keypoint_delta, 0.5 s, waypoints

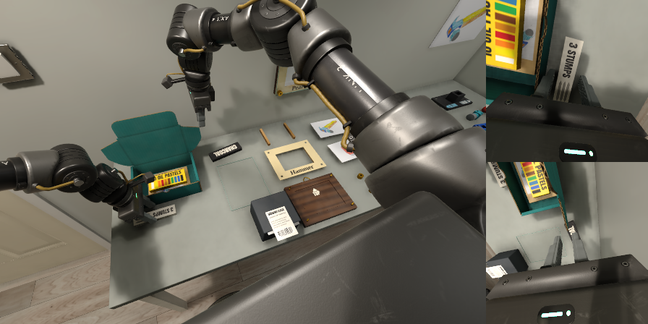R -140 462 544, -9 100 -4, -33 0 95, 20. L -296 633 297, 25 97 8, 34 0 -94, 46. Base. Head -26 52. Camera 670, 0 78 62, 100 0 0

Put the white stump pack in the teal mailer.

R500499500501500495498500504 L500520500500500500500499500 B500500500
